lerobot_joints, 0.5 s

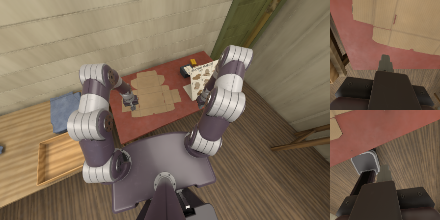R joints 34 30 35 102 -2 13 -31, 335 -379 165, -1 0 -100, -2 -100 0, 0. L joints -10 43 25 90 1 23 8, 456 115 157, -1 0 -100, -2 -100 0, 0. Torso joints 850. Base. Camera 5 -17 906, 44 -11 -89, -24 -97 0
{"right_j1.pos": 34.3, "right_j2.pos": 30.3, "right_j3.pos": 35.0, "right_j4.pos": 101.7, "right_j5.pos": -2.5, "right_j6.pos": 13.3, "right_j7.pos": -30.7, "right_grip.pos": 0, "left_j1.pos": -10.3, "left_j2.pos": 42.6, "left_j3.pos": 25.2, "left_j4.pos": 89.9, "left_j5.pos": 0.9, "left_j6.pos": 22.8, "left_j7.pos": 8.3, "left_grip.pos": 0, "t1.pos": 850.0, "forward.pos": 0.0, "left.pos": 0.0, "turn_left.pos": 0.0}

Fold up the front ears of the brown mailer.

{"right_j1.pos": 16.1, "right_j2.pos": 43.4, "right_j3.pos": 32.7, "right_j4.pos": 88.7, "right_j5.pos": 0.4, "right_j6.pos": 15.4, "right_j7.pos": -14.9, "right_grip.pos": 0, "left_j1.pos": -1.9, "left_j2.pos": 53.1, "left_j3.pos": 25.0, "left_j4.pos": 81.2, "left_j5.pos": -0.4, "left_j6.pos": 21.1, "left_j7.pos": 0.4, "left_grip.pos": 0, "t1.pos": 850.0, "forward.pos": 0.0, "left.pos": 0.1, "turn_left.pos": 0.0}
